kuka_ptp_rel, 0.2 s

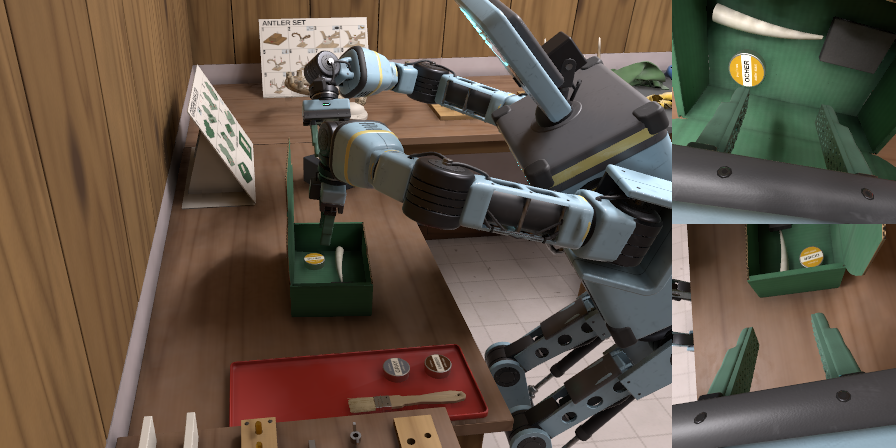R joints 129 46 -83 76 -50 86 -66, 580 -212 199, -11 66 -74, 99 15 0, 48. L joints 138 12 -101 79 -81 82 -111, 584 25 117, 14 0 -99, -5 100 0, 60. Torso joints 322. Base. Camera 550 1204 791, 1 -87 -49, -100 -1 1

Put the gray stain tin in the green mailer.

R: PTP_REL {A1 0.00, A2 0.15, A3 0.03, A4 0.10, A5 0.04, A6 0.01, A7 -0.04}
L: PTP_REL {A1 0.86, A2 9.47, A3 0.06, A4 9.03, A5 -0.61, A6 0.39, A7 -1.00}
L: GRIP(63.0)
